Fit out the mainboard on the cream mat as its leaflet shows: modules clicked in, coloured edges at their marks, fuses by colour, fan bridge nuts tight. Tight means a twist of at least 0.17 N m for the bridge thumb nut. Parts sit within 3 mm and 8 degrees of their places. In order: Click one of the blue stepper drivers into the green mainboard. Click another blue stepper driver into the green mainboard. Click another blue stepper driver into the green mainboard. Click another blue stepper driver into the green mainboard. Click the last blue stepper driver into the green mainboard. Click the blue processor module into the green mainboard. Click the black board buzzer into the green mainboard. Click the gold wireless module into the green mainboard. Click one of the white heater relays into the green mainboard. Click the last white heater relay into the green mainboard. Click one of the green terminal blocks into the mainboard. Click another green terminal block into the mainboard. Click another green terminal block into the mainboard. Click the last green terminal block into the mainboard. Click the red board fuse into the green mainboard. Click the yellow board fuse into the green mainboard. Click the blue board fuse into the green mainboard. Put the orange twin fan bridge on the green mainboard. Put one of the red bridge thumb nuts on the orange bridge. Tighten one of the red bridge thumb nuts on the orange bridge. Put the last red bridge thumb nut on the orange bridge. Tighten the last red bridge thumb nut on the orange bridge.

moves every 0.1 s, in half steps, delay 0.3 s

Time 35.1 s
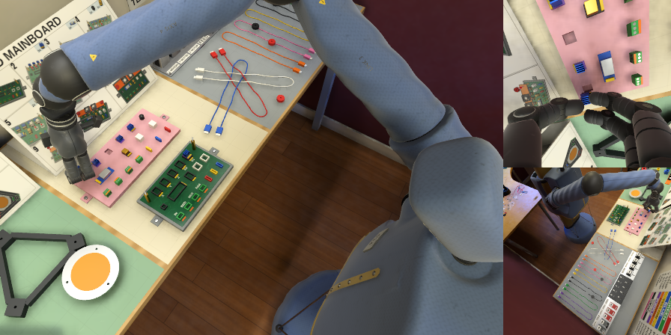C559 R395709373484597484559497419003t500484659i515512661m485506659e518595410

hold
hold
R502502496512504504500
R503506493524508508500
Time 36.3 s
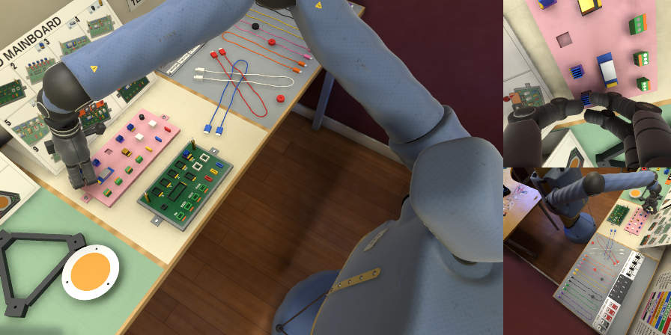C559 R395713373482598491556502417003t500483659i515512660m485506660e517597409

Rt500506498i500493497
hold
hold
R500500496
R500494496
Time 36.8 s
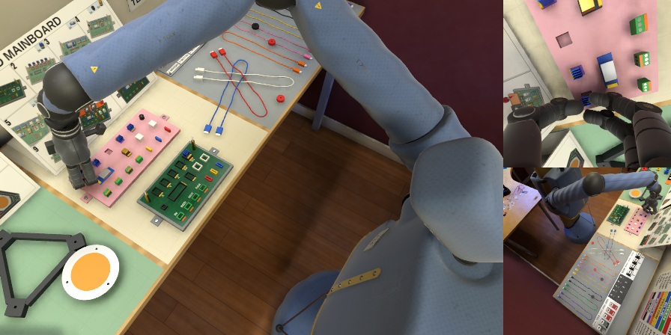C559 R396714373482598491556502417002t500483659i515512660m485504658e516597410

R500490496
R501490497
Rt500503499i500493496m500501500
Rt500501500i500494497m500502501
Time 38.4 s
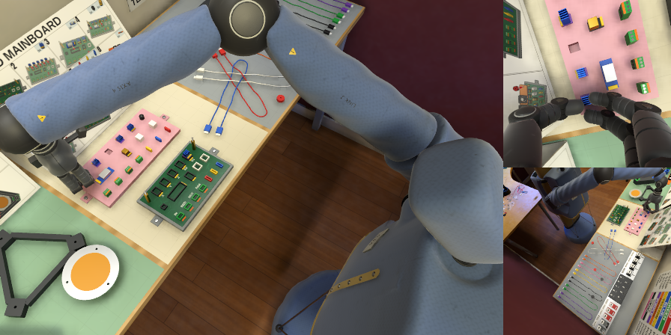C559 R396713374502599515560510421002t500484660i515512661m485506659e502600383

R501510497
hold
Rt500505498m500499500
hold
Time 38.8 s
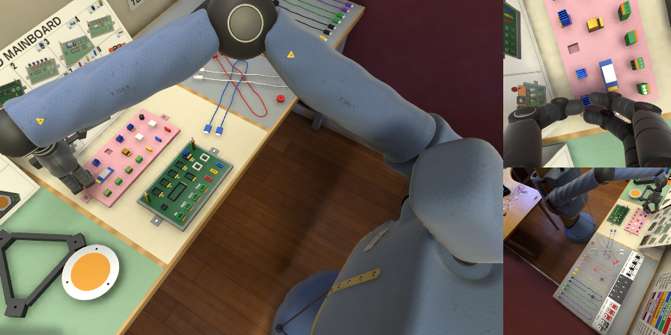C559 R396714373503599516560511421002t500484659i515512661m485505658e501602382

hold
R500496500t500505497
R502490499
R502488499
R502488499
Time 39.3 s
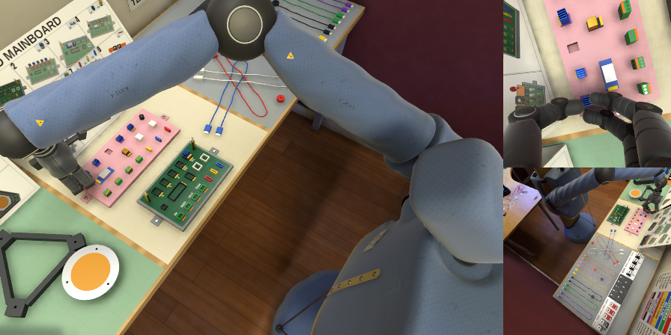C559 R396714373503599516560511421002t500484659i515512660m485504658e501602382

hold
hold
hold
R501500494509498499500
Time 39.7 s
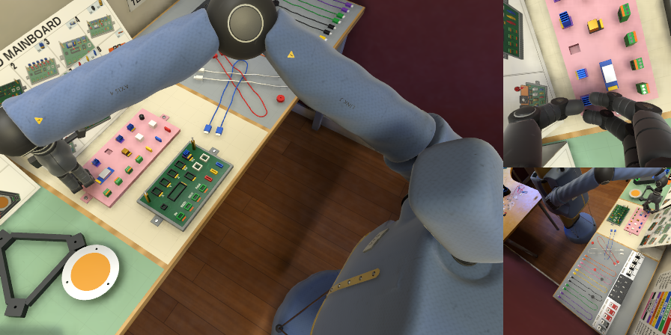C559 R396712373503599516560511421002t500484659i515512660m485504658e501601382

R501502490515494498500
R501502490512496497500
R502500496
R503502501
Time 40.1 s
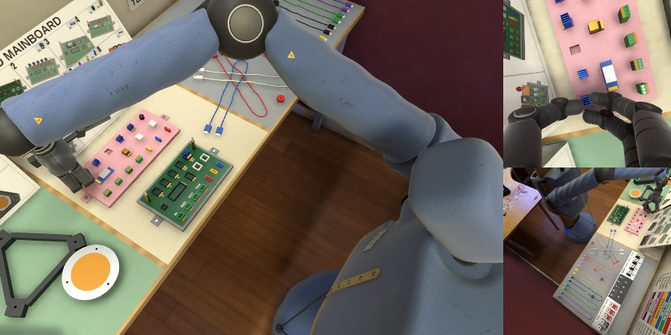C559 R396712373503598518561512421002t500484659i515512660m485504658e501601380

R503502501
R502504499
R501506497
hold
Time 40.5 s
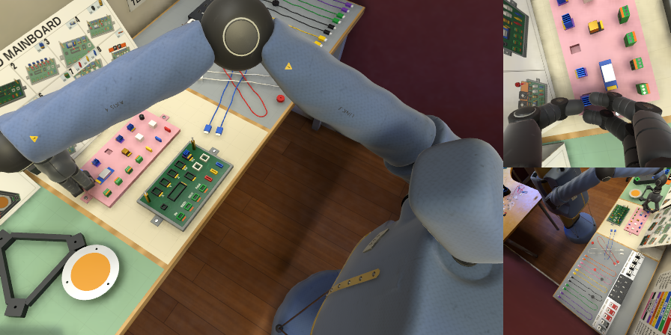C559 R396713373504597523562515423002t500484659i515512660m485504658e499601375

hold
R502498499
hold
hold
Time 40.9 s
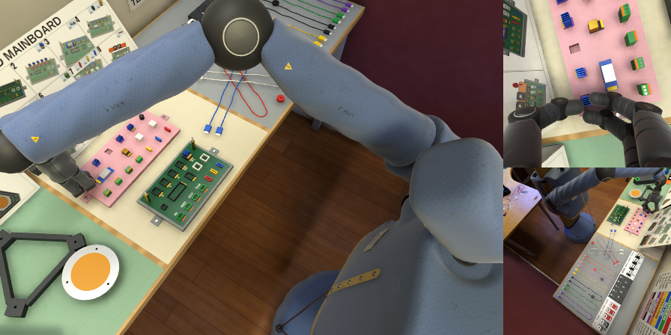C559 R396714373504597523562516423002t500484659i515512660m485504658e499602375

hold
hold
hold
hold
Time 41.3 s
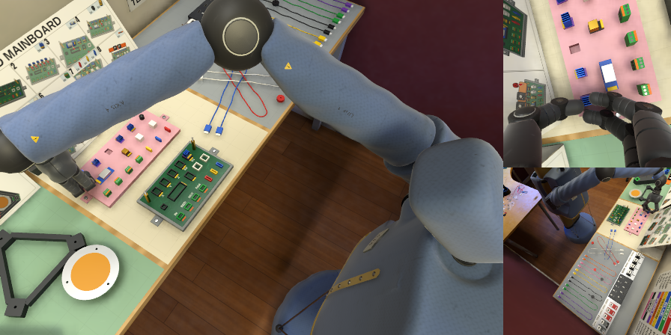C559 R396714373504597523562516423002t500484659i515512660m485504658e499602375

hold
Rt500504498i500495498
Rt500501500i500498500
Rt500499500i500501500m500501500
Rt500497500i500502500m500503500
Rt500496500i500504500m500504500
Rt500495500i500505500m500506500
Rt500496500i500509500m500513501
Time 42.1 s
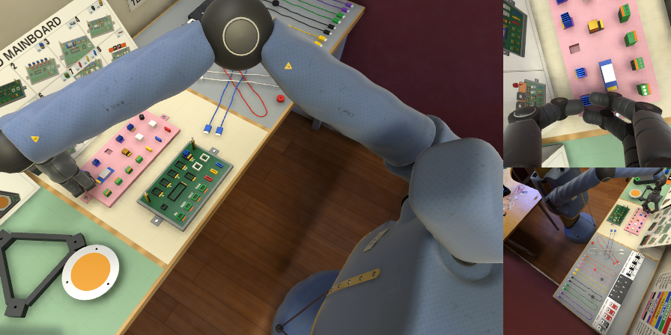C559 R396714373504597523562515423002t500483659i515512661m485504658e499602376

R502496499t500498499i500505499
Rm500509501
Rm500504501
hold
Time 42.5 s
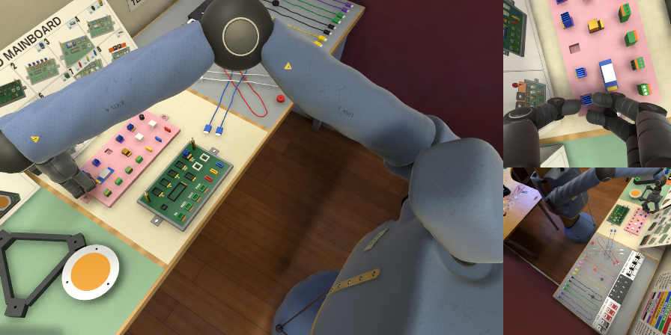C559 R396714373504597523562515423014t500478659i515518660m485511658e499602376

hold
Rt500501500
R501492497
R499482494
R499466491
R500460493
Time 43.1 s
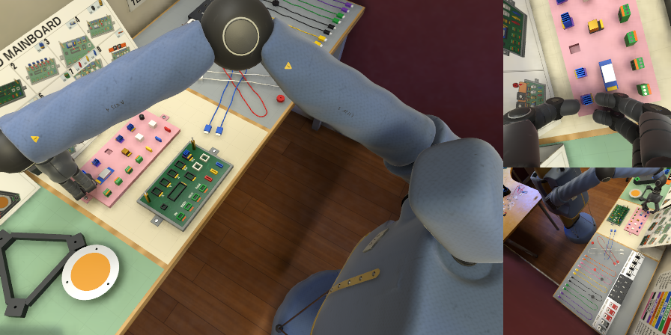C559 R396714373504597523562515423020t500478658i515520660m485520660e499602376

R500470496
hold
hold
hold
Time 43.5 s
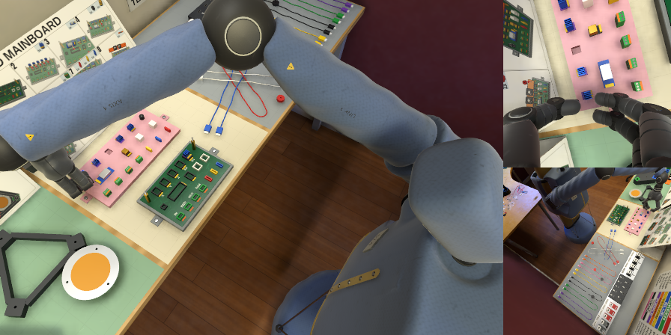C559 R396708371504597523562516423019t500478658i515520660m485520660e500599373

hold
R503498498
hold
R503496501
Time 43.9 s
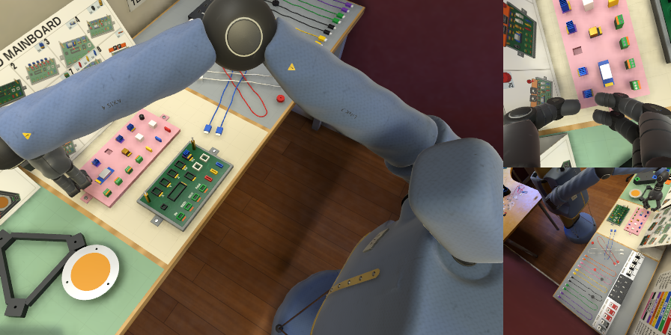C559 R395707371504597523562515423019t500478658i515520660m485520660e500599373

R503496501
hold
hold
hold
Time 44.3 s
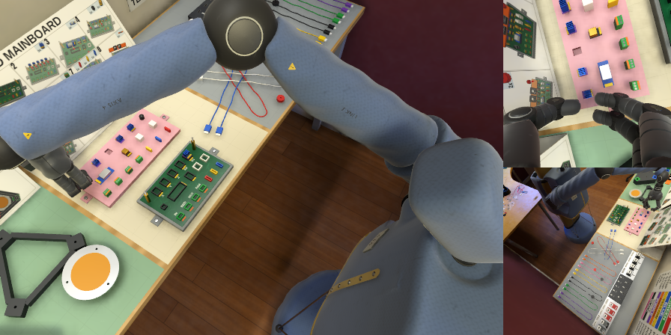C559 R396707371504597523562515423019t500478658i515520660m485520660e500599373

R502494499497500502500
R501490502489502502500t500502500i500497500m500498500
R503490508475506506500i500499500m500499500
R501496513463508509500i500498500m500498500
R502502518455510511500
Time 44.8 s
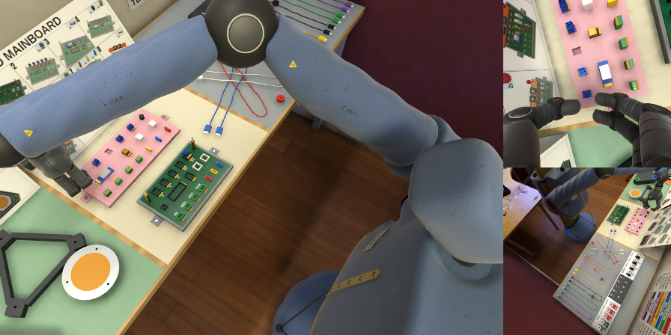C559 R396707371503598521562515423019t500478658i515520660m485520660e501599374

R502506515458508512500
R503510508472506508500t500501500
R503510501486504504500t500503499i500498500m500498499
R501506494494502501500t500500499i500500501m500499500
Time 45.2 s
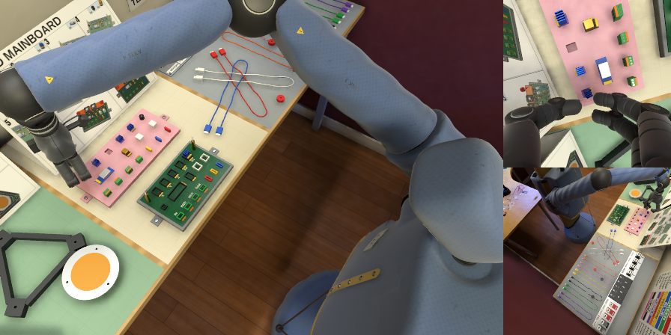C559 R396707374498600496557498418015t500480658i515518659m485518660e506601396

Rt500499500m500500501
R500498500t500499501m500501501
hold
hold
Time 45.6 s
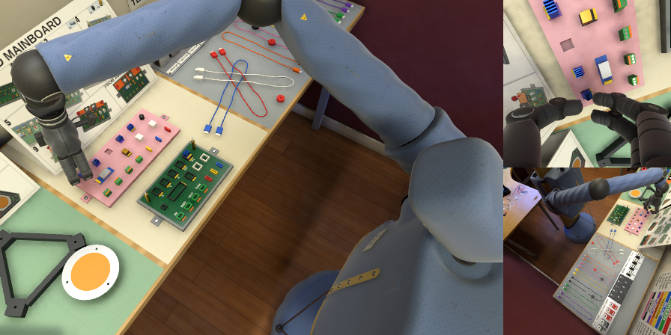C559 R396709374495599486555491417013t500481658i515518660m485517660e510606409

R501498497
hold
R500498496
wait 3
R501492497501498502500
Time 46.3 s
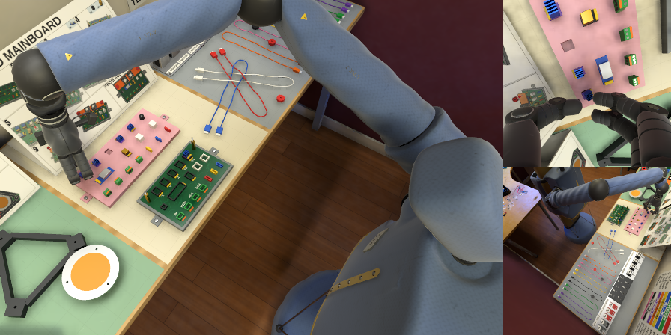C559 R396709374495599486555491417014t500481659i515518660m485518660e510607410

R502486496503498505500
R505484497504498514500
R508488495509498525500t500499500
R512492493512498538500e553486566
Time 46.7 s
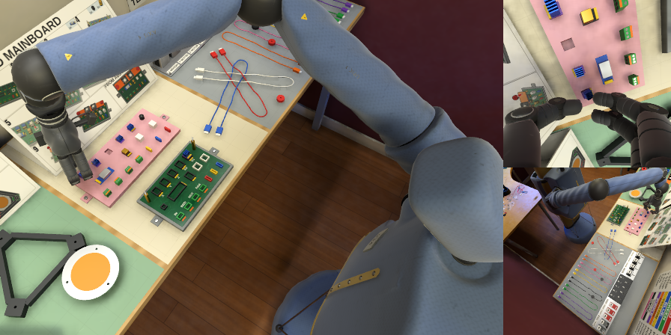C559 R395709374494599486555492417014t500481659i515518660m485518660e510606410

R514494489513496544500
R513498487512496542500
R510502489510496534500
R505508492507498522500
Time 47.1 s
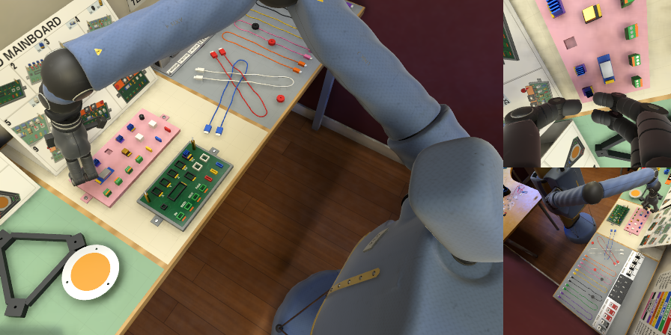C559 R397707373474596493557509418015t500480659i515518660m485518660e518603419

R504508495503498512500
R502506496
hold
hold
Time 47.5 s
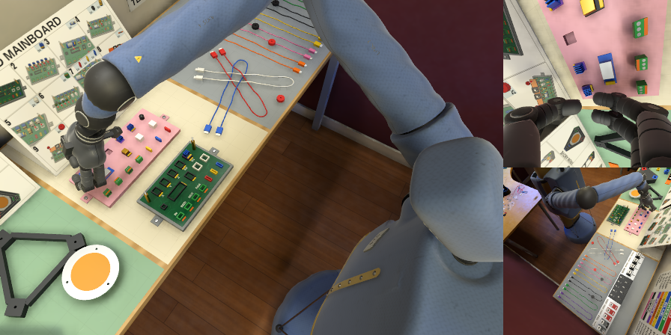C559 R398708372455589499554527420015t500480659i515518660m485518660e527602428

R501492497499504498500
R502486499497508499500
R502486499494520499500
R503490501489536497500e488502489
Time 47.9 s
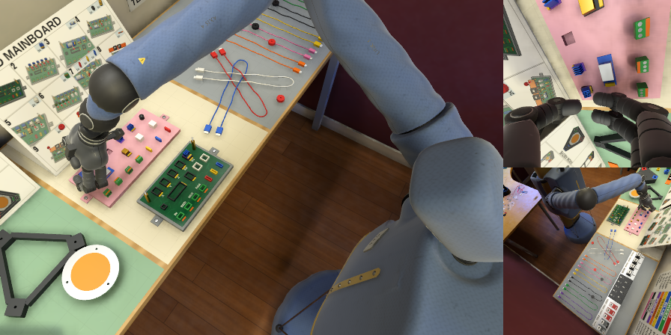C559 R398709372453589499554527421015t500480659i515518660m485518660e527602429

R503494501485548495500
R503492501481556496500i500501500m500501500
R503494501480560498500
R504496500479560501500
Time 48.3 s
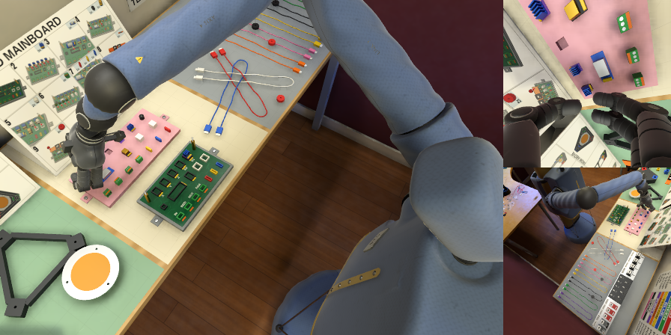C559 R398706372455589502538521410015t500480659i515518660m485518660e527602428

R506498499479560504500e487516499
R506498501480560506500
R504496500481560507500
R504500500482560509500
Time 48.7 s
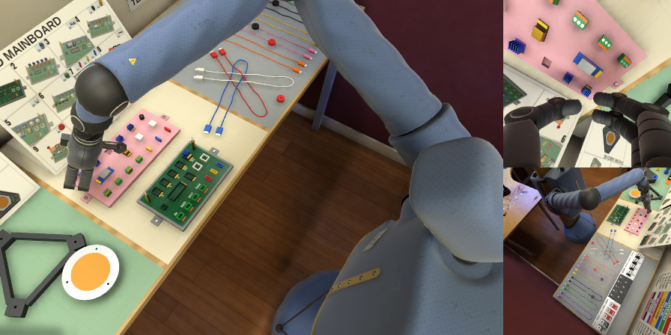C559 R399706373458590507496506400016t500480659i515519660m485519660e524605427

R504502500484560512500e484514493
R504502500485558514500
R504500500487554513500
R504504500490546511500
